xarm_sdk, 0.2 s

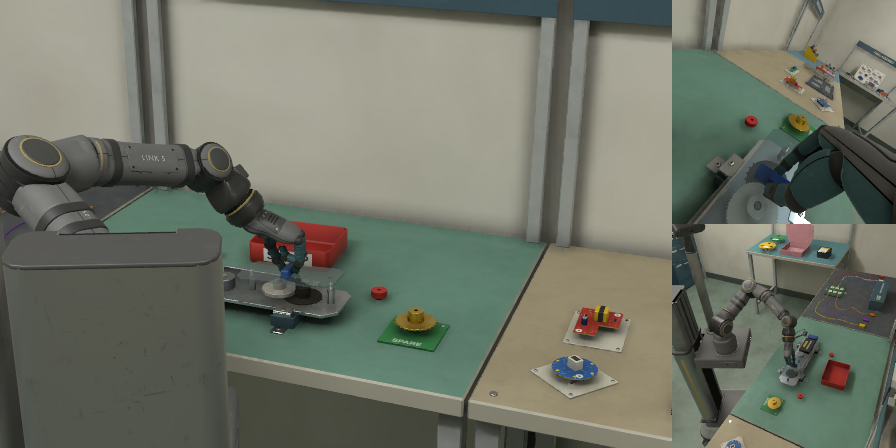R 451 -177 928, 27 -12 -96, -41 -91 0, 3, tips 13 27 104, 13 49 105, 6 37 58. Base. Camera -1179 -163 1664, 92 -5 -38, -5 -100 0
arm.set_servo_cartesian([450.5, -176.9, 927.9, 179.9, -17.1, -24.1])
arm.set_gripper_position(36)
arm.move_thumb(12.8, 26.7, 104.2)
arm.move_index(13.2, 49.0, 105.3)
arm.move_middle(5.6, 36.6, 58.1)
base.move(0.0, 0.0, 0.0)

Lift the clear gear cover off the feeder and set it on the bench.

arm.set_servo_cartesian([442.7, -158.0, 958.9, 179.9, -17.0, -24.1])
arm.set_gripper_position(0)
arm.move_thumb(13.2, 33.5, 101.8)
arm.move_index(15.0, 40.0, 101.9)
arm.move_middle(5.6, 36.5, 55.7)
base.move(0.0, -0.1, 0.0)
